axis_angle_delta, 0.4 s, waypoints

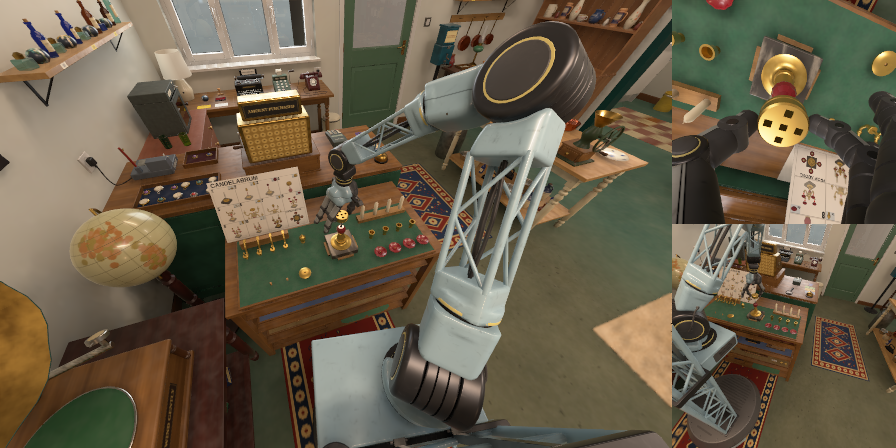R 647 80 237, 4 1 -100, -45 89 0, 50, tips 0 -38 175, 30 95 176, 0 34 178, -30 103 173. Base. Head -8 49. Camera 17 192 910, 65 -9 -75, -14 -99 0

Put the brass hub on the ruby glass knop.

position: 0.0 0.0 -0.6; rotation: 1.00 -0.02 0.03 0.5; gripper: 3.5; thumb: 0.0 1.5 -0.4; index: 0.0 0.0 0.0; middle: 0.0 -2.2 -0.6; ring: 0.0 0.6 -0.3
base: 0.0 0.0 0.0
head: -0.1 0.0
